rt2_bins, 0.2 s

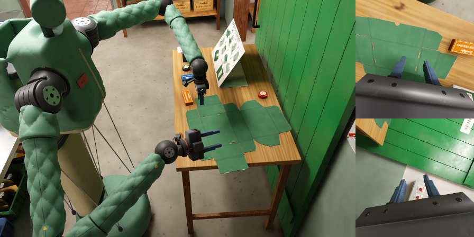R 741 -230 377, 87 47 -12, -17 51 84, 45. L 639 244 154, 3 -8 -100, -25 96 -9, 45. Base. Camera 749 -1006 1263, -14 70 -70, 99 13 -7

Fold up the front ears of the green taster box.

0 122 157 83 92 163 150 150 115 142 110 127 127 131 150 128 128 128
